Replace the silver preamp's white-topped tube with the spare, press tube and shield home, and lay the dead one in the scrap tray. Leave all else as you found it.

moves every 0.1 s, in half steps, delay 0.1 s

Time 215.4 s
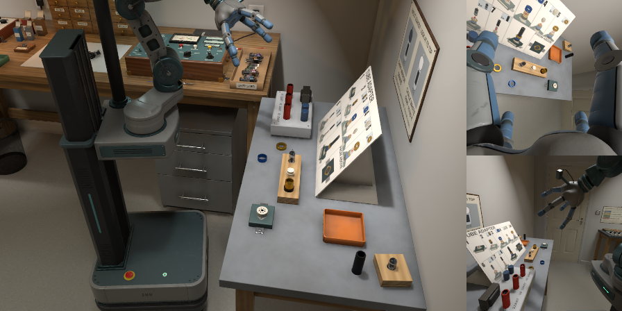C538 R512640569556560442435488425160t500407658i593500658m500593658r407500658e413617611

B500500450
B500500445
B500500441
B500500437
B500500433
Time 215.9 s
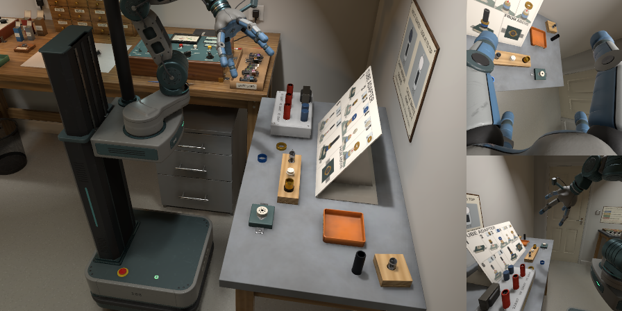C538 R508640547543560432421489440160t500407658i593500658m500593658r407500658e420617608

R501500497 B500500430
B500500427
B500500424
B500500422
B500500420
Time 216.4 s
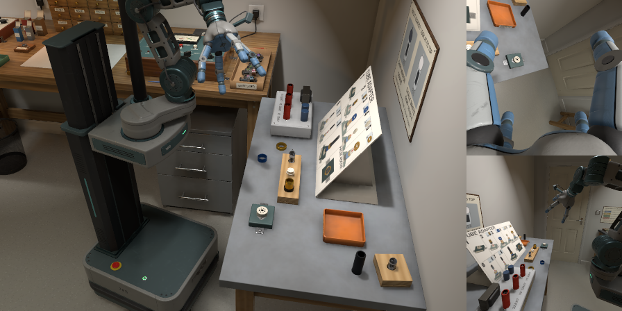C538 R494640518522560423407488465160t500407658i593500658m500593658r407500658e427617601

B500500418
B500500417
B500500417
B500500416
B500500416
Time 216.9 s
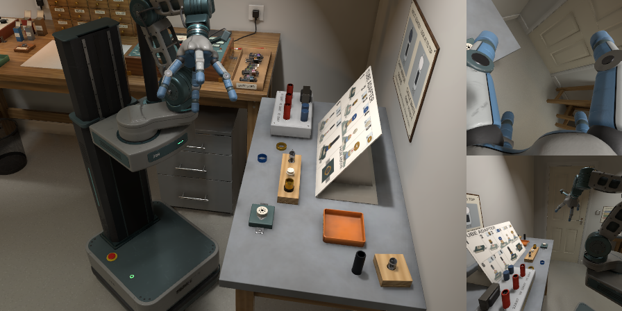C538 R467640490494560420401489499160t500407658i593500658m500593658r407500658e432617592

B500500417
B500500419
B500500420
B500500422
B500500424
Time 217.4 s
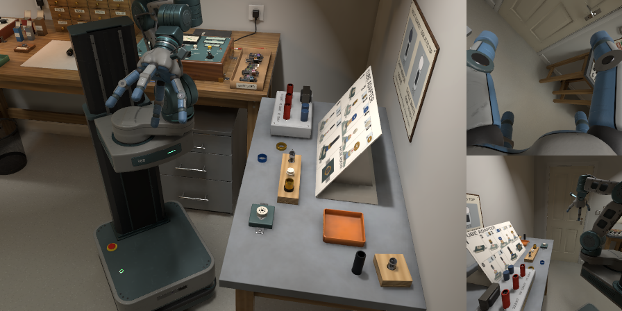C538 R439640475472560425404489527160t500407658i593500658m500593658r407500658e435617582

B500500427
B500500431
B500500435
B500500438
B500500442
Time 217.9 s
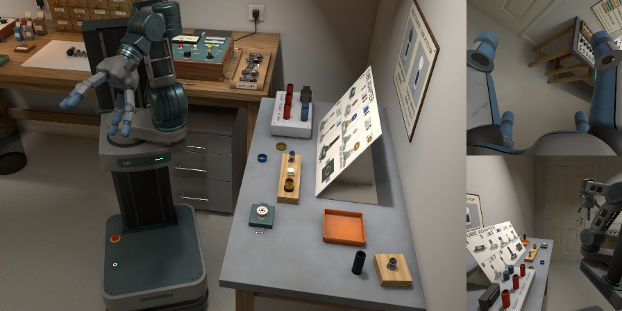C538 R410640469453560435415489551160t500407658i593500658m500593658r407500658e434617573

B500500447
B500500452
B500500456
B500500462
B500500467
